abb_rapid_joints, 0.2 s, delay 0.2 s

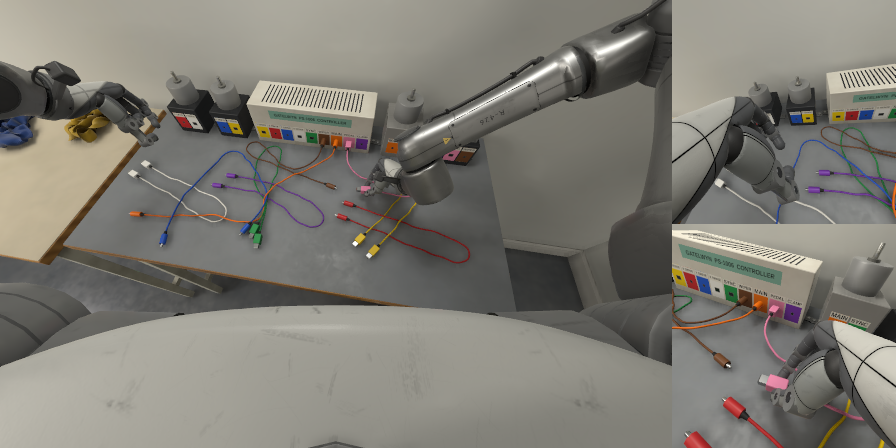R joints 93 52 -112 128 -157 55 -37, 516 -93 863, 5 42 -91, 99 -12 0, 5, tips 16 35 133, 17 64 135, 7 49 68, -11 47 60. L joints 121 107 -132 115 -94 34 -126, 530 396 1047, 9 -33 -94, -97 -26 0, 13, tips 16 -30 122, 18 -72 123, 7 -47 80, -11 -43 71. Torso joints 711. Base. Head 0 62. Camera 120 1 1391, 47 0 -88, 0 -100 0
T_ROB_R: MoveAbsJ [92.7,51.6,-112.4,128.1,-157.0,55.0,-36.5], vmax, fine, tool0;
T_ROB_R: g_MoveTo 5.0;
T_ROB_R: Set_thumb [16.1,35.0,133.4];
T_ROB_R: Set_index [17.1,64.0,134.5];
T_ROB_R: Set_middle [7.3,48.5,68.0];
T_ROB_R: Set_ring [-10.8,46.9,60.4];
T_ROB_L: MoveAbsJ [121.3,107.2,-131.6,115.3,-93.8,33.8,-126.2], vmax, fine, tool0;
T_ROB_L: g_MoveTo 13.5;
T_ROB_L: Set_thumb [16.3,-29.8,122.4];
T_ROB_L: Set_index [17.7,-71.8,123.1];
T_ROB_L: Set_middle [7.1,-47.2,79.9];
T_ROB_L: Set_ring [-10.9,-43.4,70.9];
Set_torso [711.4];
Set_base [0.0,0.0,0.0];
Set_head [-0.1,61.9];

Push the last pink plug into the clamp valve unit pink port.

T_ROB_R: MoveAbsJ [97.5,53.4,-112.7,129.7,-152.5,53.7,-37.4], vmax, fine, tool0;
T_ROB_R: g_MoveTo 0.0;
T_ROB_R: Set_thumb [17.0,43.0,131.7];
T_ROB_R: Set_index [18.1,56.0,132.5];
T_ROB_R: Set_middle [7.3,49.3,67.3];
T_ROB_R: Set_ring [-10.8,47.0,60.3];
T_ROB_L: MoveAbsJ [121.2,107.0,-131.7,115.3,-93.8,33.7,-126.1], vmax, fine, tool0;
T_ROB_L: g_MoveTo 13.8;
T_ROB_L: Set_thumb [16.5,-29.6,121.8];
T_ROB_L: Set_index [17.3,-71.7,123.1];
T_ROB_L: Set_middle [7.1,-47.3,80.1];
T_ROB_L: Set_ring [-10.9,-43.4,71.0];
Set_base [-0.1,0.0,0.0];
